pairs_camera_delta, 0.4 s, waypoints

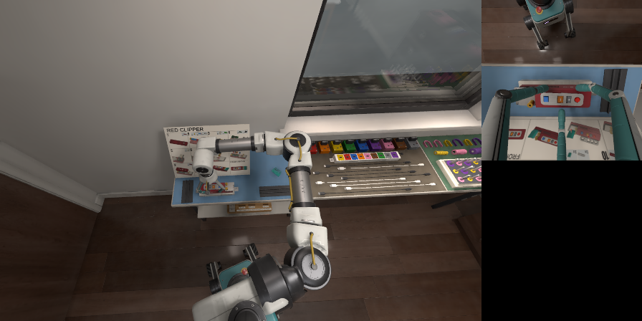R -145 141 1011, 0 47 88, -89 -40 21, 63, tips 0 -38 200, 35 20 200, -31 18 200. Base. Head -22 60. Camera 1010, 0 -49 -87

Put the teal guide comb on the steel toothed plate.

position x=+0 y=-10 z=-18 grip=-4 thumb thumb_x=+0 thumb_y=+2 thumb_z=+0 index index_x=-3 index_y=-2 index_z=-1 middle middle_x=+0 middle_y=+0 middle_z=+0 | base forward=+0 left=+0 turn_left=+0.0
